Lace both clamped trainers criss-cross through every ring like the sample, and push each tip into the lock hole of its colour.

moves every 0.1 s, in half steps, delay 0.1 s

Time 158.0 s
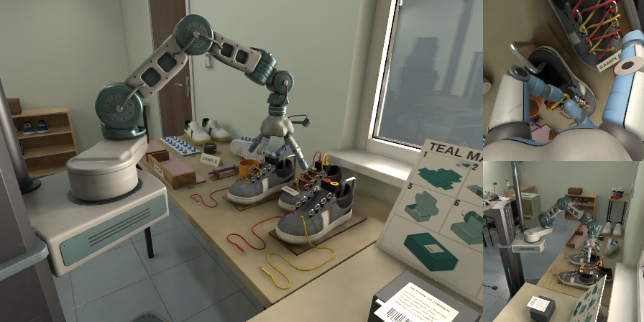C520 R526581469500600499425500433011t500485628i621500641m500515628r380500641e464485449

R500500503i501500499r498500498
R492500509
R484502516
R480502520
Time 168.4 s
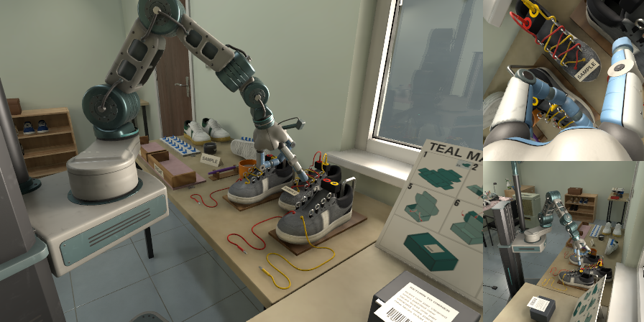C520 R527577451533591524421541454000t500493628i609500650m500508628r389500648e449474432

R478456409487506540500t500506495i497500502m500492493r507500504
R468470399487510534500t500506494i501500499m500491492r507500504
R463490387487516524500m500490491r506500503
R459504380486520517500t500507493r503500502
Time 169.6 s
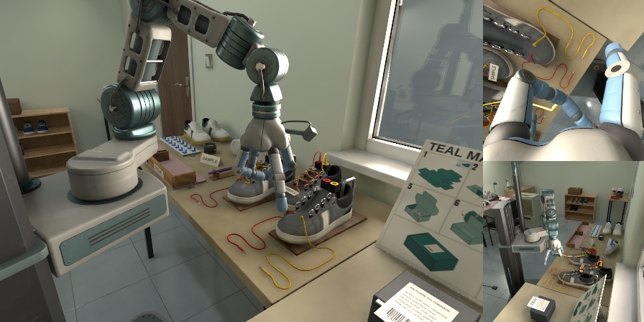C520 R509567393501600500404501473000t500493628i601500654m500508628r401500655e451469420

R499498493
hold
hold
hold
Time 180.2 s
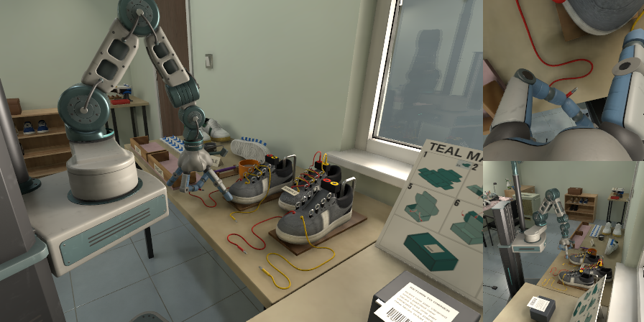C520 R461602454502600502451503413000t500493627i620500641m500509627r381500643e431474442

R592432488517540489500i493500505r505500504
R602438488518544487500t500504497i493500505m500494495r506500504e497488471
R599454500521534488500i493500505r506500504
R592478519522514486500t500504496i493500505m500493494
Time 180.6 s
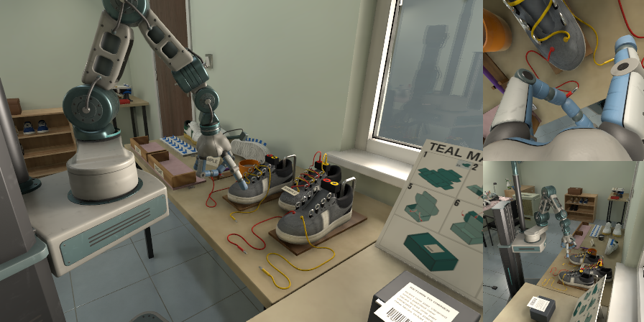C520 R481588452513598512429518431000t500493627i612500647m500509627r387500648e428468435

R583504530517498486500t500505496i493500504m500492493r506500504
R567520533512490487500t500505495i494500504r507500504
R546530530509488489500i494500503m500491492r507500504
R530534520504490492500i494500503
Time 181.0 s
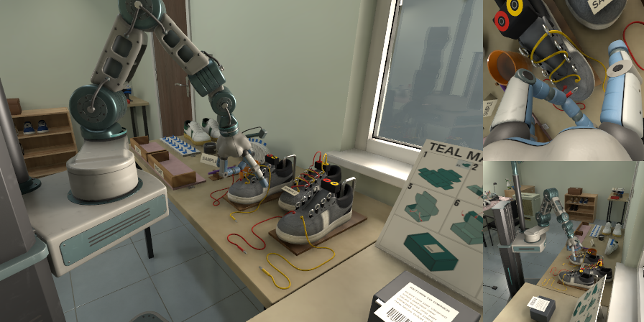C520 R497589459521595524432531434000t500493627i604500653m500509627r394500652e438471434

R517528511499492496500i496500502r505500503
R507518505499494498500i496500502r505500502
R504508502
R503504500
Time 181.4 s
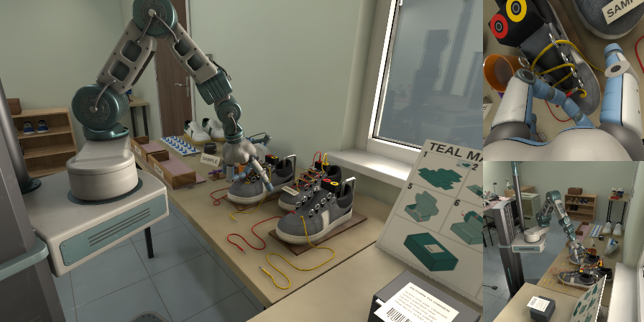C520 R501594461522594525436533430000t500493627i599500655m500509627r400500655e444475435

Rr502500501
hold
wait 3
R503500497501504502500
R509498495504510502500
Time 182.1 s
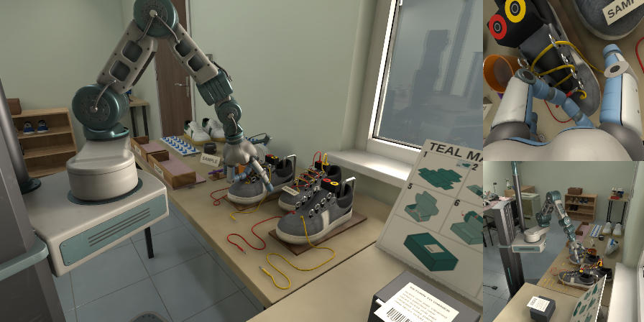C520 R501595461522594525436533430000t500493627i598500656m500509627r403500656e445475435

R514498491505514503500
R515500490507518505500
R517502489507520505500
R517500489505520503500
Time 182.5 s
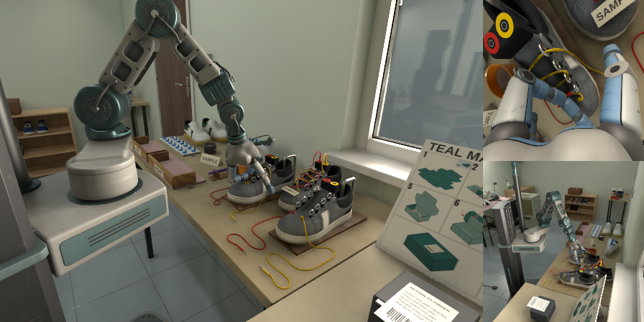C520 R503594459522594526429534438000t500493627i598500656m500509627r403500656e447476434

R512500490505518503500
R509500492504514502500
R506500495501508502500
R502500499
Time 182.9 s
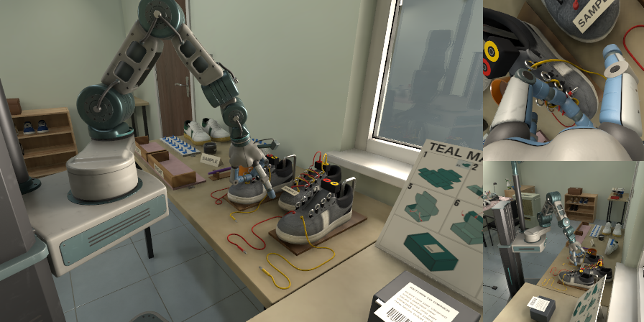C520 R506594457523593527421534450000t500493627i598500656m500509627r403500656e449476433

hold
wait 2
Rt500503497m500496496
Rt500501500m500501500
Rt500498500m500502500
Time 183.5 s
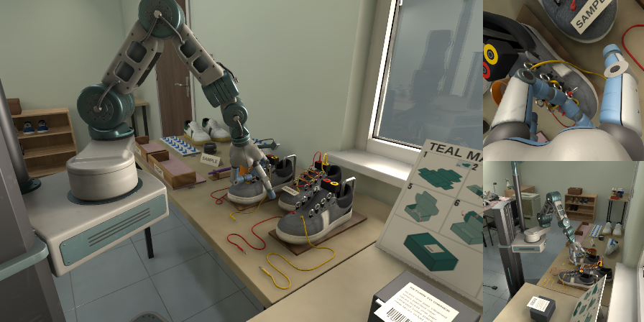C520 R506594457523594526420534450000t500493627i598500656m500509627r403500656e449476433

Rt500495500m500504500
Rt500490500i507500496m500507500r492500496
Rt500490500i515500491m500506500r483500490
Rt500492501i515500491r480500487
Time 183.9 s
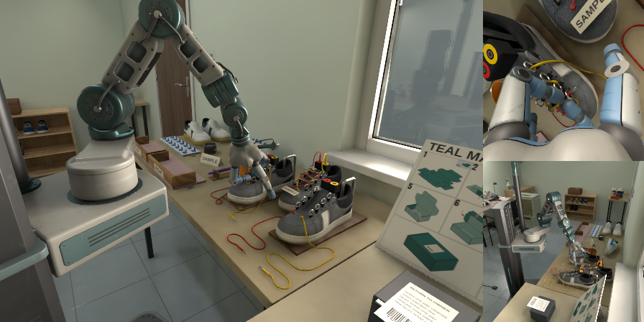C520 R506595457523594526420534450008t500487627i601500654m500514627r399500654e449476433

Rt500495501i514500490m500501500r483500489
R499496498i512500492r488500491
R497488497t500498501i509500493r493500494
R495480494t500499501i507500495r496500496
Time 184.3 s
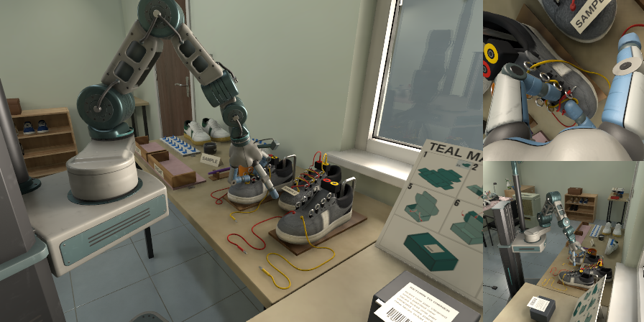C520 R506594457524594526420534450016t500481627i618500643m500516627r379500641e449476433

R492476491500500497500t500501501i504500496
R498482486498500491500t500503500
R509496479496500485500e481500493
R515510480496500485500t500502499
